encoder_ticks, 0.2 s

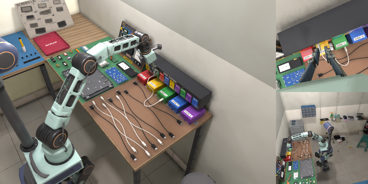R joints -18 41 -14 58 5 62 14, 726 107 159, 34 -3 -94, -11 -99 0, 21. Torso joints 235. Base. Camera -32 -771 1082, 42 59 -69, 80 -59 -1
1841,2516,1886,2705,2104,2758,2203,21,235,0,0,2048

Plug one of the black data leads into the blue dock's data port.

1836,2506,1852,2734,2098,2757,2285,21,235,0,0,2048
